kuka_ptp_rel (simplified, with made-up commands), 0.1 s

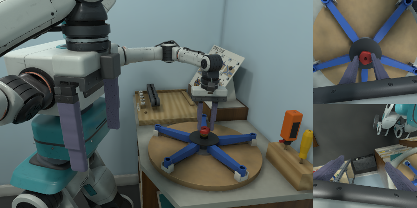R joints 147 71 -105 117 -55 115 -129, 300 -331 1122, 0 0 -100, 0 100 0, 128. L joints 90 40 -88 93 91 -91 156, 495 188 899, 0 -2 -100, -98 -21 1, 39. Torso joints 321. Base. Camera 481 -667 1350, -20 90 -39, 98 22 0

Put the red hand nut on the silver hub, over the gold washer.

R: PTP_REL {A1 0.00, A2 0.09, A3 -0.01, A4 0.01, A5 -0.04, A6 0.03, A7 -0.06}
L: PTP_REL {A1 -0.05, A2 -0.37, A3 0.00, A4 -0.13, A5 -0.07, A6 0.02, A7 0.24}
L: GRIP(0.0)
